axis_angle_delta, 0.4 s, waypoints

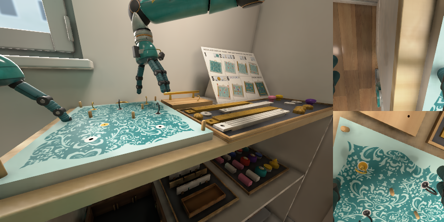R 569 -140 880, -12 -7 -99, -90 -42 13, 126, tips 0 -74 146, 12 71 147, -12 74 147. L 504 167 818, 2 -16 -99, 2 -99 16, 126, tips 0 75 146, 12 -74 147, -12 -74 147. Base. Head -23 17. Camera 176 -36 922, 88 -37 -29, -39 -92 0

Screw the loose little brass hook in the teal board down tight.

right position: -1.6 -0.7 0.2; rotation: -0.08 0.30 -0.95 9.6; thumb: 0.0 -0.1 0.0; index: 0.0 0.2 -0.1; middle: 0.0 0.0 0.0
left position: -0.1 0.3 -1.4; rotation: 0.98 0.21 0.06 4.3; gripper: 11.8; thumb: 0.0 -1.5 0.5
base: 0.0 0.0 0.0
head: 0.1 0.0
